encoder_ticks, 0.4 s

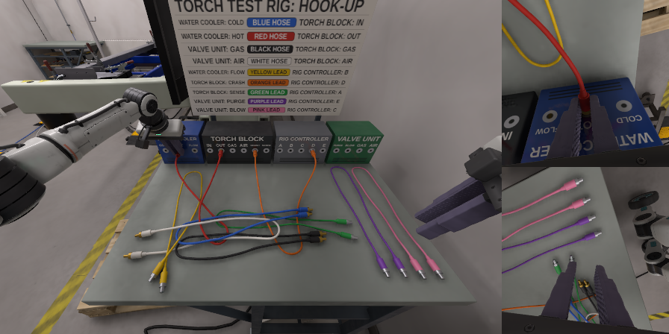R joints 125 88 -105 126 107 -95 -18, 339 -341 181, 11 17 -98, -85 53 0, 27. L joints 81 26 -74 49 67 -70 22, 731 259 78, 43 -1 -90, 3 100 0, 14. Torso joints 372. Base. Head -2 41. Camera 154 -2 490, 76 -2 -65, -3 -100 0
3474,3055,856,3480,3261,968,1844,27,2971,2340,1204,2610,2809,1254,2294,14,372,0,0,2048,2030,2511

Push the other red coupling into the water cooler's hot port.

3474,3054,856,3480,3261,968,1844,27,2970,2338,1203,2605,2812,1251,2291,0,372,0,0,2048,2030,2511
